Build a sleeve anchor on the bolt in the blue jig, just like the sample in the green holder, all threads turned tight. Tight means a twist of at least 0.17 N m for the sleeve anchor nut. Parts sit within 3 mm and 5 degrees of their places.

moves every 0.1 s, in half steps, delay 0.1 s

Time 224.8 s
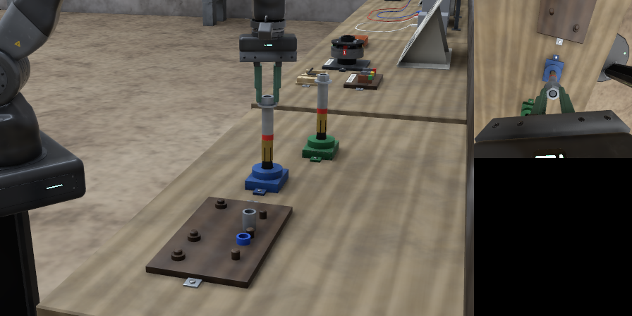C520 R512587580500600500401500510023e433481588

R498500500500604500500
R498498500500604500500
R496498499500602500500
R496498499500602502500
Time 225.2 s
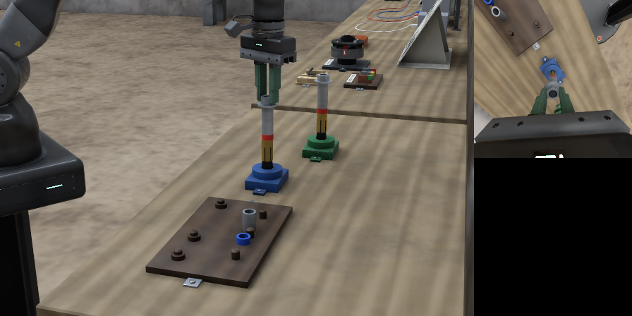C520 R513587580500600501438500578023e433481588

R496498499500604502500
R496500501500604502500
R496500501500602502500
R496500501500602502500
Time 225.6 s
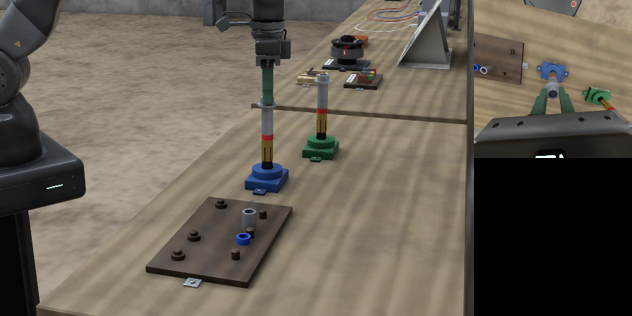C520 R512587580501600500512500599023e433480588

R498500500500604502500
R498500500500604502500
R496500499500604500500
R496498501500602500500
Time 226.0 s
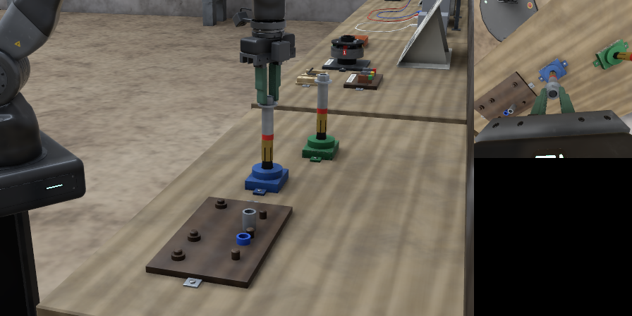C520 R513588580500600500579500561023e434481589

R496498501500602500500
R498500501502604500500
R498500500502604500500
R498500500502604500500
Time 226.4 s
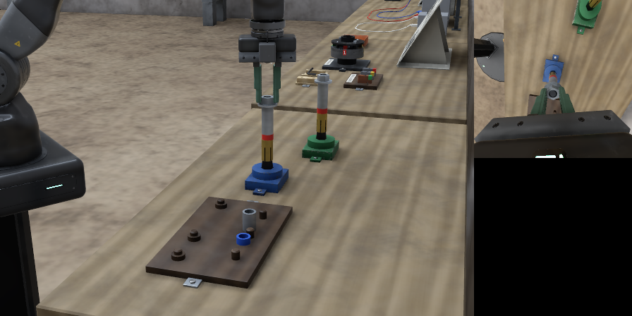C520 R512588579500600500597499477023e433481589

R498500501502600500500
R498500501500584500500
R498498501500568500500
R498498501502554500500
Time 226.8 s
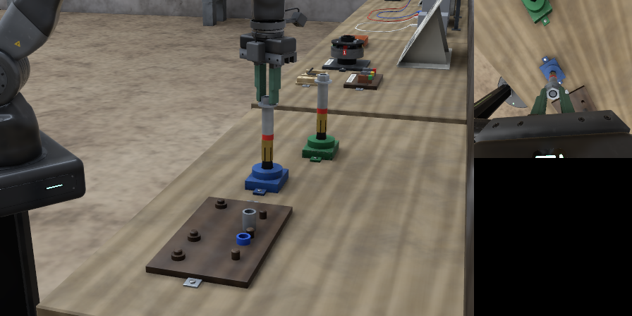C520 R512588580500600499563499423023e434481589

R498498500502540500500
R498498500500522500500
R498498500500510500500
hold
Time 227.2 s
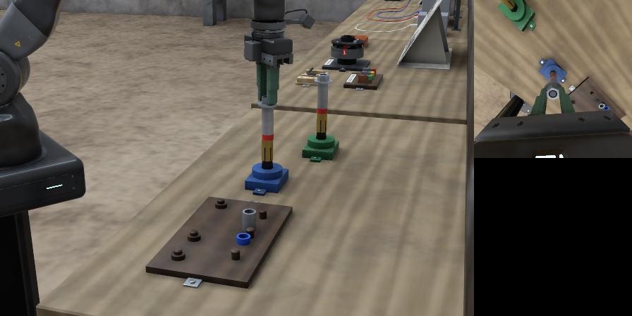C520 R512588580500600500549500413023e434481589

hold
R498498501500502500527
hold
hold
hold
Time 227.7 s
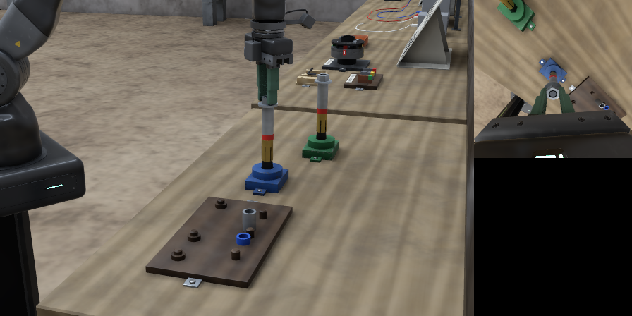C520 R512588580500600500549500413023e434481589

hold
hold
R496490499
R496470499
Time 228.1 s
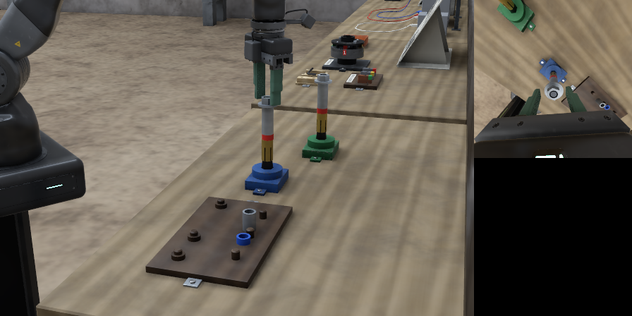C520 R512587580500600500548500412050e433481589

R486450499
R467438500
R446442502
R430460502
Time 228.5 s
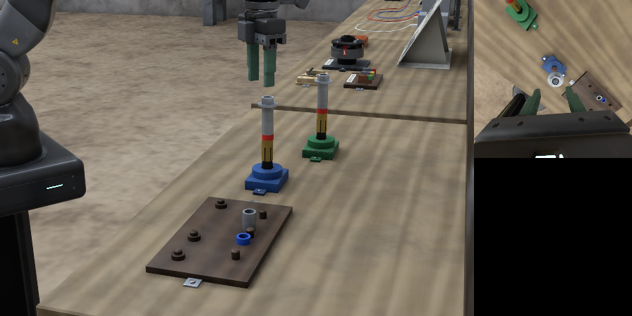C520 R508576580500600500548500412050e427477588

R434476501
R451486501
R471492499
R488496499
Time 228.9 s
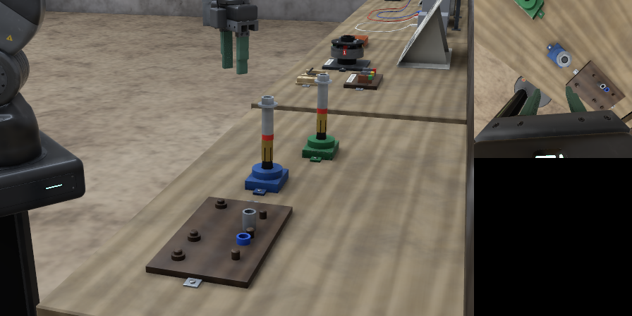C520 R495572580500600500548500412050e414471587

hold
hold
hold
hold
